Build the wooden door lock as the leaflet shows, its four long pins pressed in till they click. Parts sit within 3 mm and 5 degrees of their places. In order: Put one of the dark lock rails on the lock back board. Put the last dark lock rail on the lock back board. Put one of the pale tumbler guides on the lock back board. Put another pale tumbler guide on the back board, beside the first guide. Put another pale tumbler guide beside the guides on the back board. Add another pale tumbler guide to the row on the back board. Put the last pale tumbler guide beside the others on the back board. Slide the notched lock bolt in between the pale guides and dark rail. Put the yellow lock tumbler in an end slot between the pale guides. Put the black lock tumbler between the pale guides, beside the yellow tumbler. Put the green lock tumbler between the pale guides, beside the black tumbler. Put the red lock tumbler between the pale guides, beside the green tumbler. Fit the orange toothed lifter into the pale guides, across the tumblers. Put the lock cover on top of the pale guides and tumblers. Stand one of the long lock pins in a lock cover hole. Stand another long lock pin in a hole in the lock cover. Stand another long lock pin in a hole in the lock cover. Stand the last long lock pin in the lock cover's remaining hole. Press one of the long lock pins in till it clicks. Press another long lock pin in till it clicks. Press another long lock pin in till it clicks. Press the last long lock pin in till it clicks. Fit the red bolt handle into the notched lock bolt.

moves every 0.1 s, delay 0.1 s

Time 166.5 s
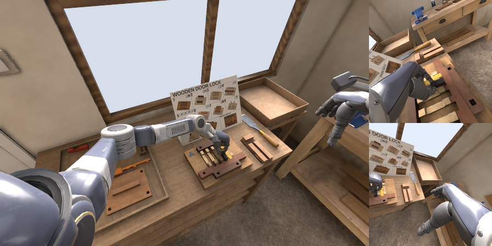C545 R602576328500600500534500594096t515488623i521606624m504606625r487607622l472604602e628566246 L550659365516596476410504456003t515466624i515439625m506455563r490457556l478459551e454591327 E520545

L498506499499499499500
L498507499
L499508499
L500506499
hold
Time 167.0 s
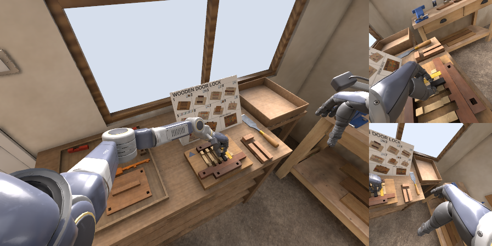C545 R602576328500600500534500594096t515488623i521606624m504606625r487607622l472604602e628566246 L550663365517595476411504455003t515466624i515439625m506455563r490457556l478459551e455594325 E520545

hold
hold
L498500499t501496499i501504499
Lt501500500i500501500
L499500499t500502500i500499500
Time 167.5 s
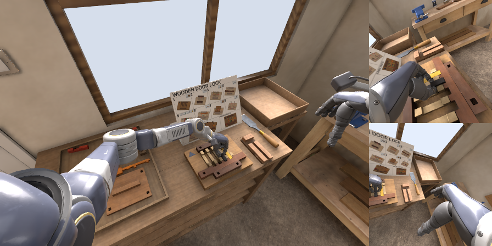C545 R602576328500600500534500594096t515488623i521606624m504606625r487607622l472604602e628566246 L550664365517595476411504455003t515466624i515439625m506455563r490457556l478459551e455595325 E520545

Lt500503500i500497500
Lt500503500
hold
Li499499500m500500502r500501502l500501503
Lm500501507r500502506
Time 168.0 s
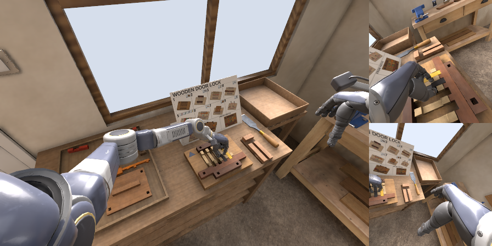C545 R602576328500600500534500594096t515488623i521606624m504606625r487607622l472604602e628566246 L550664365517595476411504455009t515470625i516436626m506455563r490457556l478459551e455595325 E520545

Lm500501505r500502504l501503504
L499497499m500501508r500501507l501501505
L499496499r500501505l501501504
L499494499m500500505r500501505
L499492499r500500502l500500502
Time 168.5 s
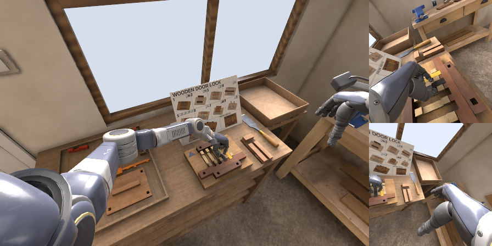C545 R602576328500600500534500594096t515488623i521606624m504606625r487607622l472604602e628566246 L550664365517595476411504455009t515470625i515435626m506457571r490459564l479461558e455594325 E520545

L499490499m500500502r500500501
L499489499
L499492499
hold
hold
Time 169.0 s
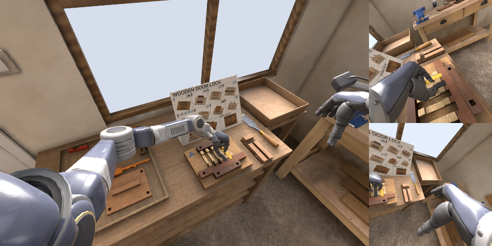C545 R602576328500600500534500594096t515488623i521606624m504606625r487607622l472604602e628566246 L550659365517595476411504455009t515470625i515435626m506457574r490460566l478461559e453592326 E520545

L498490499501498500500t500495500i501505500
L496480500501496501500t500494500i501506500e491485507
L489469501501494501500i501506500e482477509
L479463502501491501500t500495500i500506500e472473507
L465462505501487501500t500495500i500506500e462471503
